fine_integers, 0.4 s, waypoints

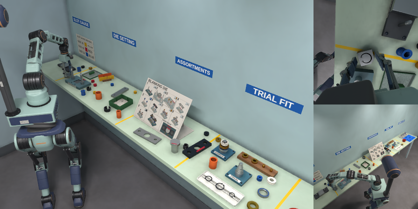R 646 -122 39, 0 1 -100, 86 -51 -1, 68. Base. Camera -1633 -466 1089, 83 -16 -53, -19 -98 0
64640,-12156,3882,-27200,-15513,-60,6806,0,0,0

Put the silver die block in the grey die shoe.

64655,-12108,3427,-27215,-15524,-72,6806,-1,3,0
